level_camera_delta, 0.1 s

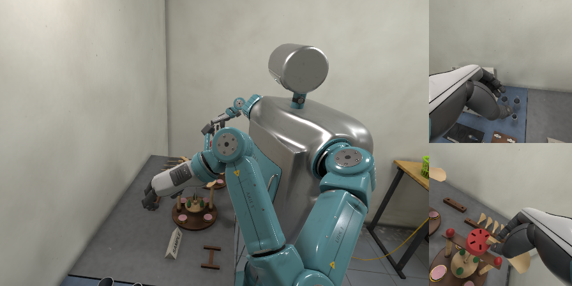R 45 515 1138, -7 97 -21, -99 -4 15, 0, tips 15 35 124, 16 55 126, 7 45 63. L -93 356 414, -25 88 40, 85 0 53, 31, tips 15 -23 125, 22 -69 125, 4 -70 125. Base. Camera 784, 3 44 90, 100 -7 0

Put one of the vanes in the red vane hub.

R500502500t501510497i502490497m500500500 L500500500500500500501t500501500i500499500 B500500500
